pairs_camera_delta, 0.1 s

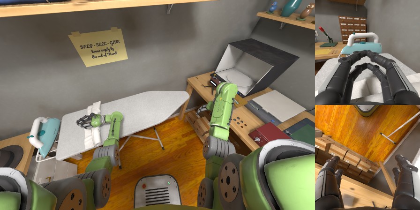R 357 82 742, 0 63 78, -82 -44 35, 126, tips 18 -74 147, 18 74 147, -18 74 147, -18 -74 147. L -544 126 742, -99 13 -5, -14 -78 62, 0, tips 18 3 147, 18 -6 148, -18 -5 148, -18 4 148. Base. Camera 1618, 0 -62 -78

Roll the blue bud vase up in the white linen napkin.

R: position x=+0 y=+0 z=+0 | L: position x=-22 y=+4 z=-8 rotation rx=-0.3 ry=-0.3 rz=+0.4 thumb thumb_x=+0 thumb_y=-32 thumb_z=-23 index index_x=+0 index_y=+46 index_z=-37 middle middle_x=+0 middle_y=+45 middle_z=-37 ring ring_x=+0 ring_y=-45 ring_z=-38 | base forward=+0 left=+0 turn_left=+0.0
